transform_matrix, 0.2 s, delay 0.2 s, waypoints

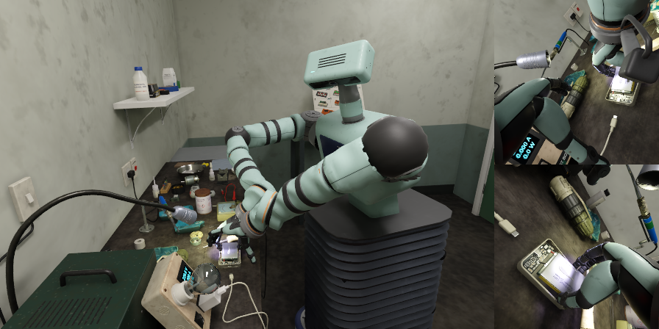R 506 27 778, -2 -17 -98, 97 -23 2, 43, tips 12 12 104, 17 67 105, 3 68 105. L 521 155 845, 13 -12 -99, -72 67 -17, 81, tips 13 23 96, 18 -101 97, 4 -102 98. Base. Camera 625 801 1303, -22 -92 -32, -97 25 -5
right matrix: 0.225 0.974 -0.023 0.506 0.959 -0.225 -0.171 0.027 -0.172 0.016 -0.985 0.778; gripper: 0.043; thumb: 0.012 0.012 0.104; index: 0.017 0.067 0.105; middle: 0.003 0.068 0.105
left matrix: -0.678 -0.724 0.125 0.521 -0.735 0.668 -0.118 0.155 0.002 -0.172 -0.985 0.845; gripper: 0.081; thumb: 0.013 0.023 0.096; index: 0.018 -0.101 0.097; middle: 0.004 -0.102 0.098
base: 0.000 0.000 0.000

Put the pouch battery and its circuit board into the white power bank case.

right matrix: 0.220 0.975 -0.035 0.506 0.960 -0.223 -0.167 0.028 -0.171 0.003 -0.985 0.777; gripper: 0.029; thumb: 0.012 0.014 0.104; index: 0.018 0.066 0.105
left matrix: -0.673 -0.729 0.123 0.521 -0.739 0.663 -0.118 0.155 0.005 -0.171 -0.985 0.845; thumb: 0.013 0.022 0.096; index: 0.018 -0.100 0.097
